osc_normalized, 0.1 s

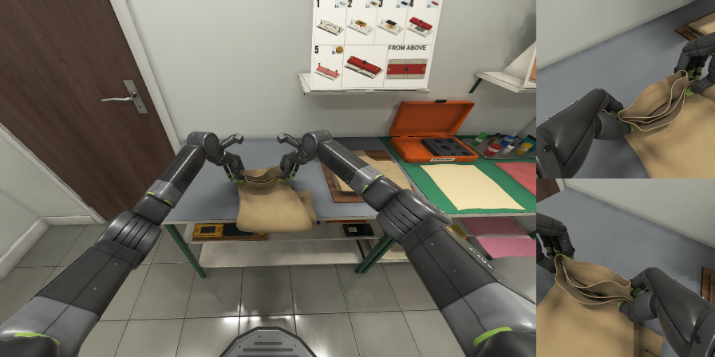R 636 -50 59, -30 36 -89, 95 13 -27, 1, tips 16 39 124, 22 55 126, 3 55 125, -13 49 122, -28 51 109. L 631 97 60, -29 -36 -89, -96 10 27, 2, tips 13 -37 126, 20 -54 126, 4 -55 128, -13 -47 122, -28 -49 110. Base. Head 0 41. Camera 107 0 583, 71 0 -70, 0 -100 0

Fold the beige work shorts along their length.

[0.000, 0.000, 0.000, 0.000, 0.000, 0.000, 1.00, 0.000, 0.000, 0.000, 0.000, 0.000, 0.000, 0.000, 0.000, 0.000, 0.000, 0.000, 0.000, 0.000, 0.000, 0.000, 0.000, 0.000, 0.000, 0.000, 0.000, 0.000, 1.00, 0.000, 0.000, 0.000, 0.000, 0.000, 0.000, 0.000, 0.000, 0.000, 0.000, 0.000, 0.000, 0.000, 0.000, 0.000, 0.000, 0.000, 0.000, 0.000, 0.000]
